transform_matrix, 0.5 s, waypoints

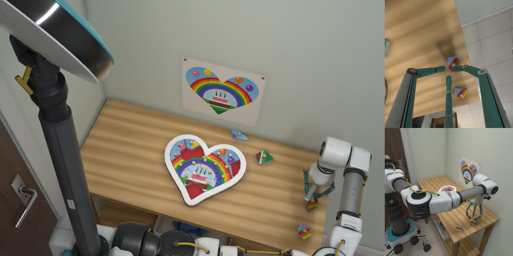R 455 -603 58, -1 1 -100, -83 -56 0, 22, tips 0 -18 199, 15 8 199, -15 9 199. Base. Camera -310 -299 1472, 56 9 -82, 19 -98 2
matrix: 0.564 -0.826 -0.005 0.455 -0.826 -0.564 0.009 -0.603 -0.010 -0.001 -1.000 0.058; gripper: 0.022; thumb: 0.000 -0.018 0.199; index: 0.015 0.008 0.199; middle: -0.015 0.009 0.199
base: 0.000 0.000 0.000

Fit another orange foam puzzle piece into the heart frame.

matrix: 0.570 -0.821 -0.003 0.452 -0.821 -0.570 -0.002 -0.624 0.000 0.004 -1.000 0.048; thumb: 0.000 -0.017 0.199; index: 0.014 0.009 0.199; middle: -0.014 0.009 0.199
